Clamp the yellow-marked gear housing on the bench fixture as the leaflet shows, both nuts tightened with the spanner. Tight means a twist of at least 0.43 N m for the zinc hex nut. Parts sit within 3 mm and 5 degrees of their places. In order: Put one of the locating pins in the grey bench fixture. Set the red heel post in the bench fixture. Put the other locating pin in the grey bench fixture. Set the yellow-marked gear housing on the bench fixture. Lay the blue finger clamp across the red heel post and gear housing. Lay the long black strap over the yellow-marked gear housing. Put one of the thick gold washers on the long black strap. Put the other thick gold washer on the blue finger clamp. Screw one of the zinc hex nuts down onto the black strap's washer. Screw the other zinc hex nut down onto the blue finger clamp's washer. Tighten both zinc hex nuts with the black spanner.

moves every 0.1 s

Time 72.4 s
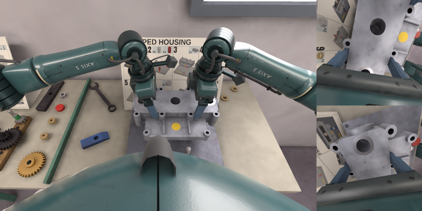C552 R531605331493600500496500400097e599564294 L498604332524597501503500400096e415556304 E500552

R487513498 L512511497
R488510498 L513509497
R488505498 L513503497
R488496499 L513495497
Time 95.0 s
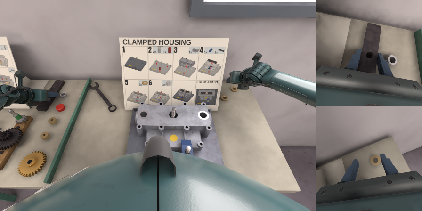C552 R594628386513576563598500481058e611563285 L369638378505571570600500493042e382563276 E500552

L506476498500502500500
L522468493501507500500
L540468484502512500500
L552474480501516500500
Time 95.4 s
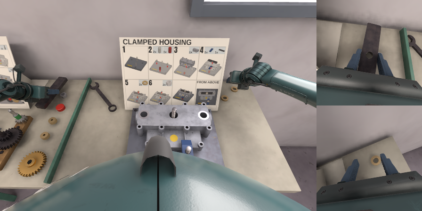C552 R594628386513577563598500481058e612563284 L378629374512572569598500483042e376554270 E500552

L554477480501517500500
L556480480501518499500
L555479480501517499500
L555480480501517500500
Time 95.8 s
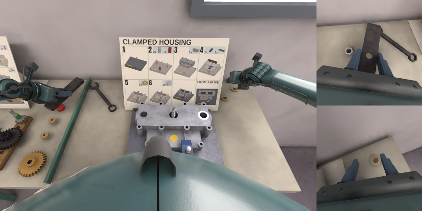C552 R594628386513577563598500481058e612563284 L398623366527572564592500461042e372549265 E500552

L556480480501517499500
L556480479501518499500
L554479479502518499500
L555480479501518499500e501494505
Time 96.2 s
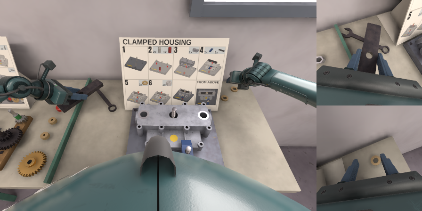C552 R594628386513577563598500481058e612563284 L424615356544572554577500437042e372547264 E500552

L554480479501517499500
L555480479501517500500
L554482478501517500500
L555482479501517499500
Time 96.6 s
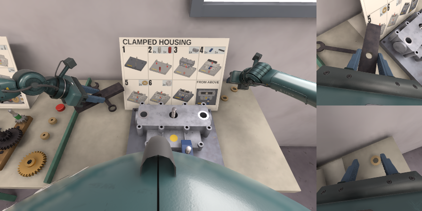C552 R594628386513577563598500481058e612563284 L447609347556572541559501419042e374546268 E500552

L554484480500517499500
L556486483500517499500
L557490486500516499500e521503532
L557491488500516499500e525503534
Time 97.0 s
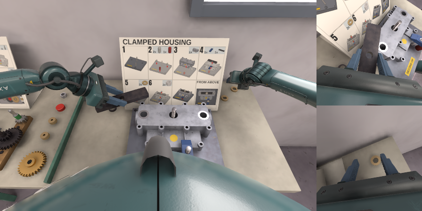C552 R594628386513577563598500481058e612563284 L471604340564572526537500407042e380547279 E500552

L556491488500516499500e529504534
L557491488501516499500e533504534
L556492488501515499500e535504532
L554492489500515499500e538505530
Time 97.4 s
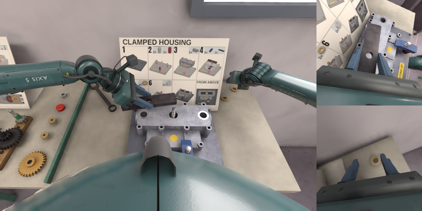C552 R594628386513577563598500481058e611563284 L496602335569572510514500401042e394549294 E500552

L550494490500514499500e538506526
L537501492500510499500e530506518
L522509495500505499500
L508507498
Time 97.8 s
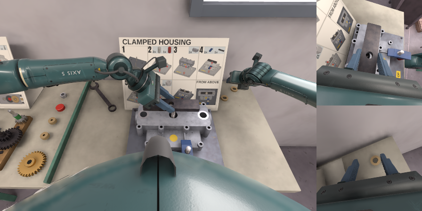C552 R594628386513577563598500481058e611563284 L513603332569572499499500400042e407552302 E500552

L501501500
hold
hold
L503502501501500499500
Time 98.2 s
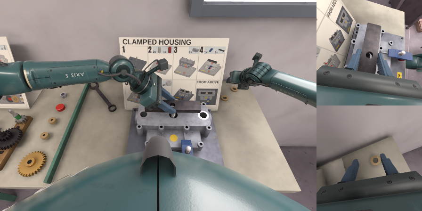C552 R594628386513577563598500481058e611563284 L513604332570572499499500400042e408552303 E500552

L506507503
L505510502
L502508501
L500504499
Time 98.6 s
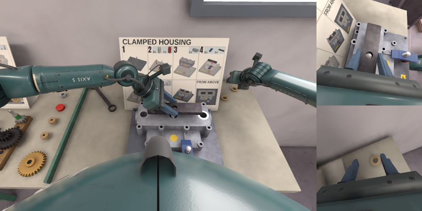C552 R594628386513577563598500481058e611563284 L515609333570572500499501400042e410555303 E500552

hold
hold
L499503500500500499500
L499508500
L499511499
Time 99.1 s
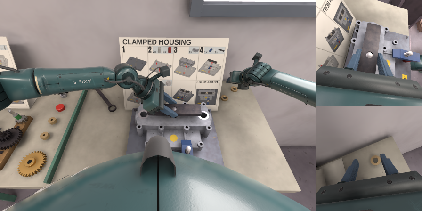C552 R594628386513577563598500481058e611563284 L515612333570571500499501400042e410557303 E500552

L500510499
L500508500
L500506500
L499502500
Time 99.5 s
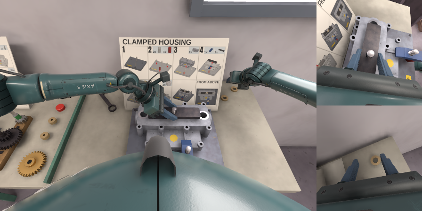C552 R594628386513577563598500481058e611563284 L515616334570571500499501400042e411559302 E500552

hold
hold
R501500498501497500500 L500500499500500500513
R503500496503492500500
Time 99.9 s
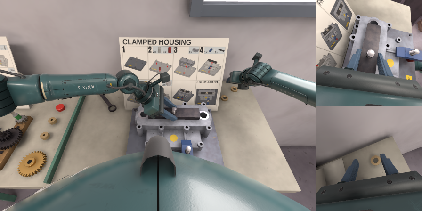C552 R594628386511576564598500482058e612563284 L515616334570571500499501400044e411559302 E500552

R505500493505488500500
R505500492506486499500 L499500500
R504501493505488499500 L497490500
R503500495503491500500 L492478500500498500500
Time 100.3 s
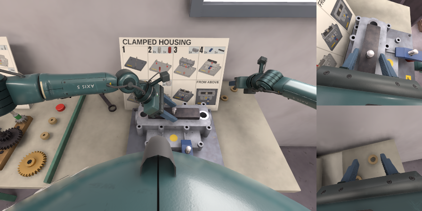C552 R596628383500571570600499500058e617562278 L515614334570571500499501400055e411559302 E500552

L481475501500493500500
L470478502500487500500
L462485504500482500500e466480483
L458490505500479500500
